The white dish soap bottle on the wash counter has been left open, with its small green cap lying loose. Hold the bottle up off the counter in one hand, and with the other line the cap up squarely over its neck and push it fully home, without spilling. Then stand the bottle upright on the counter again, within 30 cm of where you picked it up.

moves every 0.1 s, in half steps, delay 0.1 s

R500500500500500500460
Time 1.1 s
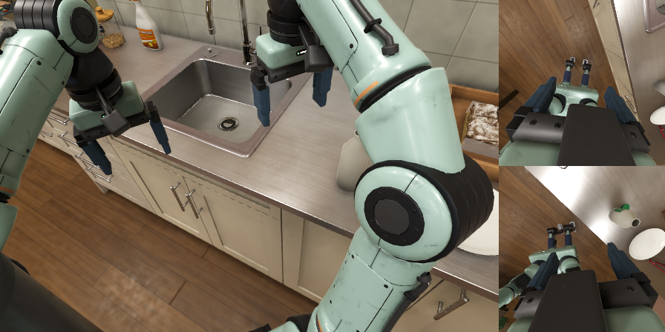C549 R511577348500600500592500539094e535557288 L442588336500600500592500539094e427561270

R507504499 L507504502502502499500
R518508500504498502500 L518510506506508498500
R535516502507496505500 L536518509512514495500
R549524503509492505500 L553526514519522495500
R566532505511490507500 L567532515525526492500
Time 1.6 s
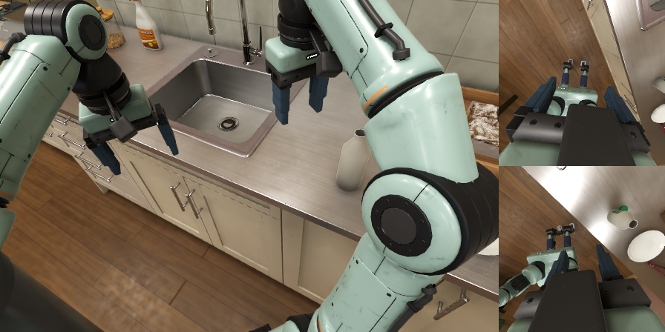C549 R515579348498600502591501540054e536557285 L447590337502600504594497533094e427560268

R579538505512490508500 L575536519528530490500
R585542505515490509500 L578538519528532490500
R586544507516490510500 L579540520528532490500
R586548507516488510500 L579538520528532490500
R584550508516488510500 L581538519528532490500
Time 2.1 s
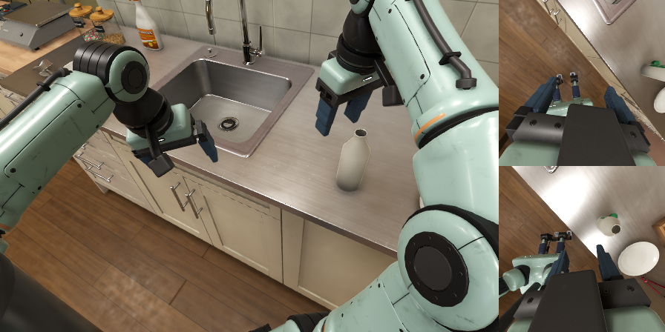C549 R533588349491599513588502548054e540556273 L464599342512596524599486508094e425558262

R581552511515488509500 L581538519528532490500
R580554512515490509500 L581538516528532490500
R577558512514490507500 L579538518530532489500
R575562513514490507500 L579536518530532489500
R572564516514490507500 L579536518528532490500
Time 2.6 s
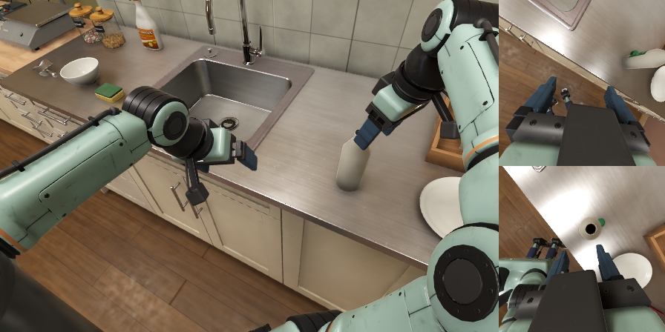C549 R552601352482596523583503556054e544558267 L482608346528587540595479478094e424557260

R571566517514490507500 L582536518528532490500
R569568518514490507500 L582536518528532490500
R566570518512490508500 L581536516528532490500
R563572520512492508500 L580536515528532490500
R563572520514492507500 L580536515528532490500
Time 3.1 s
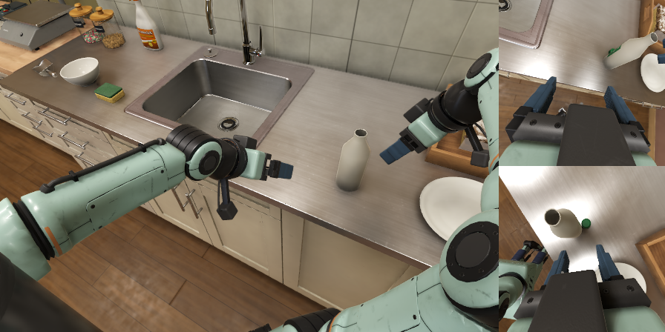C549 R568617356473591530578502563054e549560270 L501616350545575548585481451094e427558264

R558570520512492505500 L580536515528532490500
R552564516509492505500 L581536514530532489500
R543552514508494504500 L581536514530532489500
R533538509505496503500 L581536514528532490500
R522522505504498502500 L577534512528532490500
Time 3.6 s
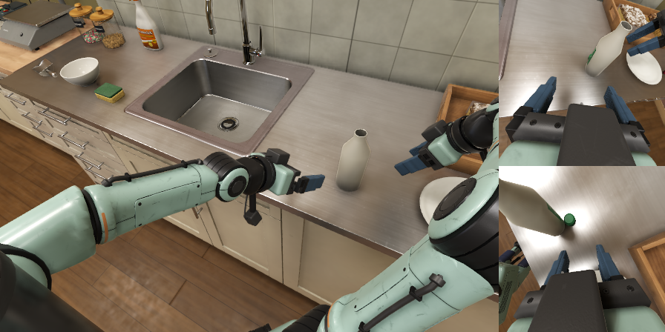C549 R579631360467587536574501568054e552562282 L520624353564559550568489427094e430563274

L573532510526530491500
L562526509522526492500
L549520506518520493500
R500502500 L529514504
L514506501506506498500
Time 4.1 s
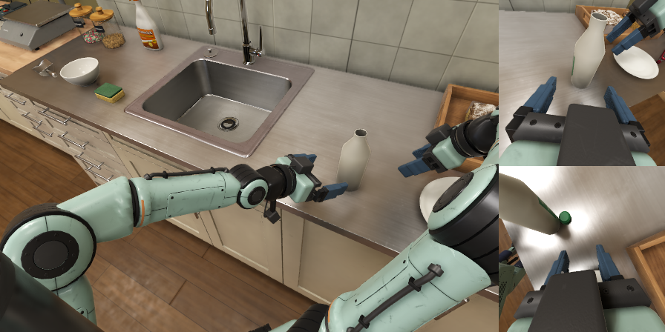C549 R581633360466586537573500568054e553563285 L534631355576546545551499414094e432573289

L503502500502502499500
hold
hold
L503500500
L512502505
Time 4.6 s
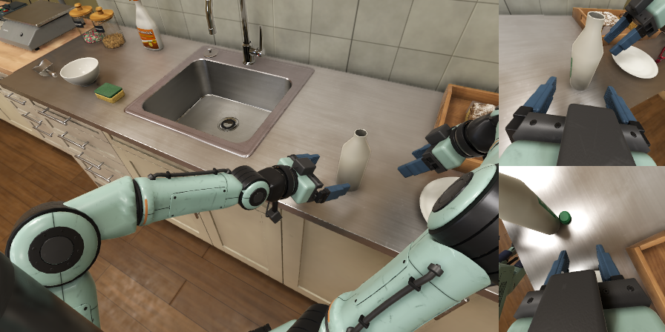C549 R581633360466587537573500568054e553563285 L535631355578545544549500413094e432575291

L526504512
L542508523
L555510532
L563512536
L563512536
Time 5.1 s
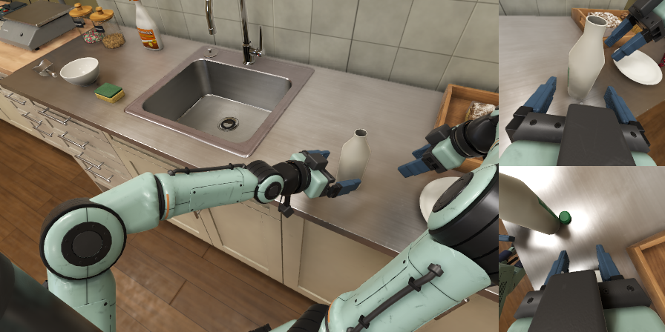C549 R581633360466587537573500568054e553563285 L543633360578545544549500413094e439578294

L555508532
L546506527
L536504522
L530504517
L517502512
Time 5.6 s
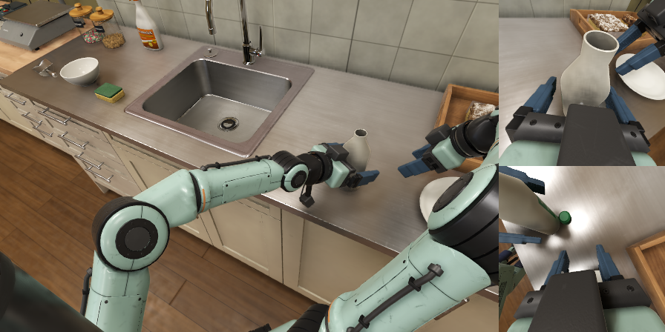C549 R581633360466587537573500568054e553563285 L555634366578545544549500413094e450586299

L508500504
hold
L500500500500500500460
L500500500500500500460
L500500500500500500460
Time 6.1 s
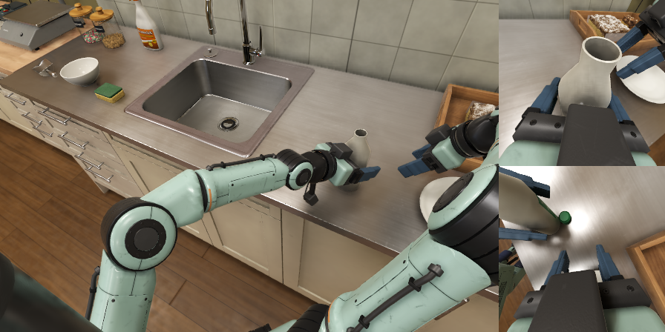C549 R581633360466587537573500568054e553563285 L556635367578545544549500413066e452587300

L500500500500500500490
L500500500500500500490
L500500500500500500490
L500500500500500500490
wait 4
R494502502 L500486500
R487504506 L498470501
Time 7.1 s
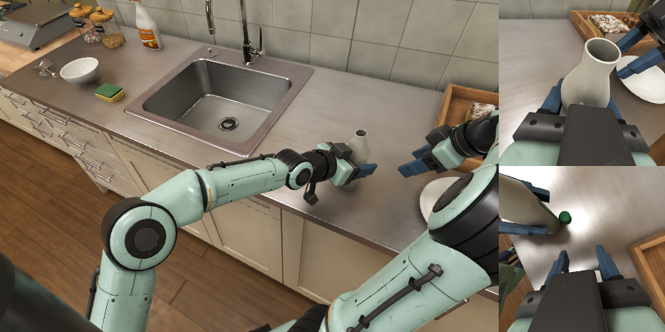C549 R581633360466587537573500568054e553563285 L556634367578545544549500413060e452587300

R475506510 L495448504
R467508514 L485438507500498500500
R457510517 L470438514
R450512521 L453448525500496500500
R445514524 L431466539500494500500
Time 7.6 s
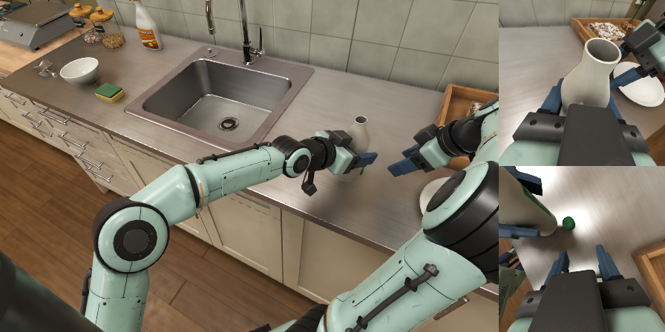C549 R576635363466587537573500568054e551563285 L554624368577545544550500413060e450584298

R445514524 L414482547500494500500
R451514522 L409492549500494500500
R458510519 L416498546500494500500
R469508513 L435496535
R478506508 L453498525500496500500
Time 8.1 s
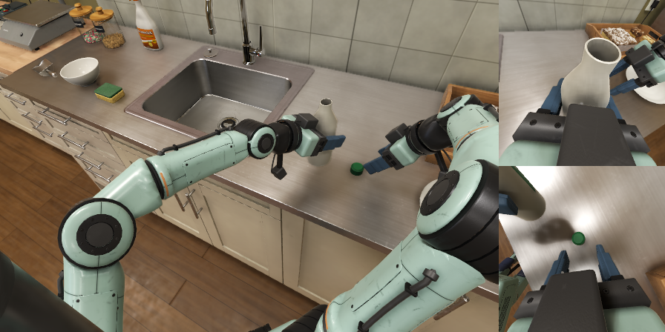C549 R564638368466587537573500568054e550562285 L536620378575545548554500416060e437584300

R488504505 L475498513
hold
hold
hold
R494508505
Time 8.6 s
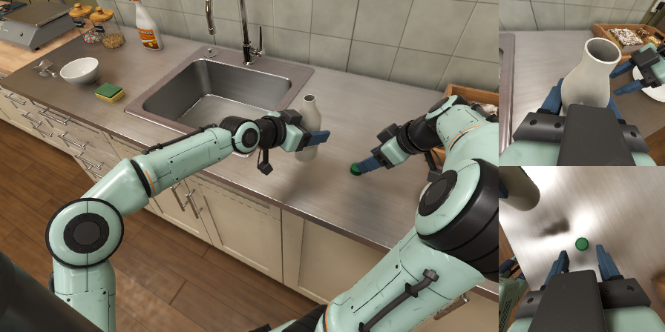C549 R561639369466587537573500568054e550562285 L530620382574545549556500417060e433585300

R489518512
R481530518
R479536522
R481536521
R484534518
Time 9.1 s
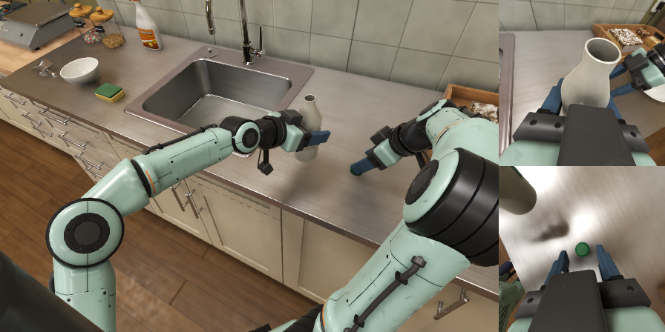C549 R558643372466587537573500568054e547562290 L530620381574546549556500417060e434585300

R489530512
R492526509
R497516505
hold
hold
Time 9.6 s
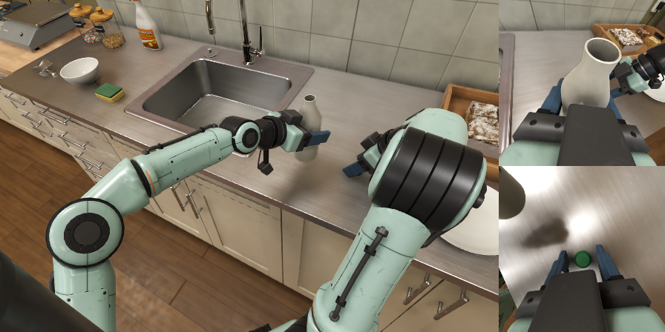C549 R556650375466587537573500568054e540562299 L530620382574545549556500417060e434585300

R499500498500500500460
R499500498500500500460
R500500500500500500467
R500500500
hold
